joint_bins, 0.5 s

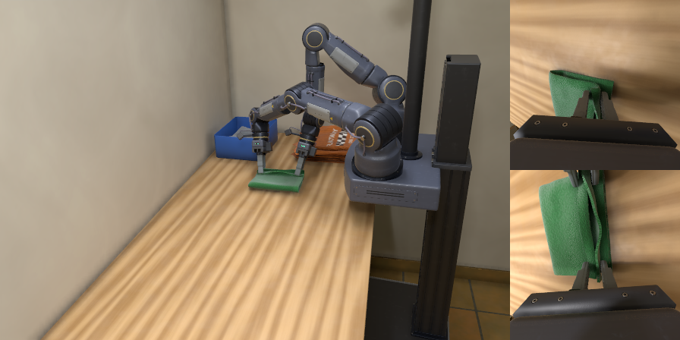R joints -18 58 -23 125 -62 -25 67, 384 -84 33, 18 41 -89, 5 -91 -41, 21. L joints -32 97 -5 30 -26 86 47, 535 -71 32, -13 40 -91, 5 -91 -41, 22. Torso joints 575. Base. Camera -51 1522 809, 33 -85 -41, -94 -34 -5

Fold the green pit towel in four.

135 119 130 130 114 133 134 66 125 132 129 115 129 138 127 57 128 128 128 128
